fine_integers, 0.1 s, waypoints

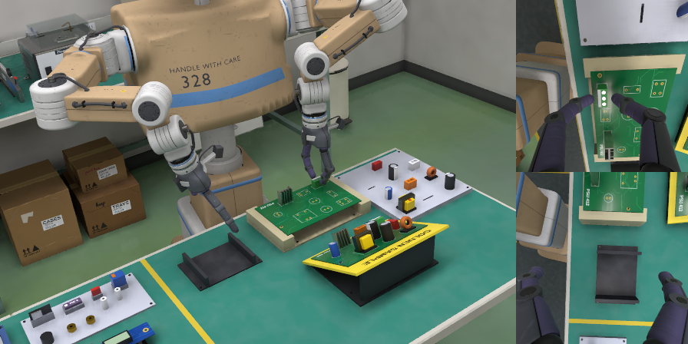R 393 -139 112, -8 33 -94, 98 19 -2, 126, tips 0 -91 135, 0 90 136. L 303 161 64, 1 0 -100, 98 19 1, 26, tips 0 23 145, 0 -20 146. Base. Camera 1539 -429 898, -81 28 -51, 38 92 -8
39291,-13870,11238,-18229,-21946,-2980,12610,0,-9111,13529,0,9034,13597,30343,16105,6408,19994,24134,121,2570,0,2250,14525,0,-1980,14618,0,0,0

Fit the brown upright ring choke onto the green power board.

39269,-13792,11255,-18239,-21957,-2964,12610,0,-9109,13466,0,9102,13550,30654,17370,7895,20015,24133,120,3367,0,2550,14625,0,-2461,14611,48,-38,-9
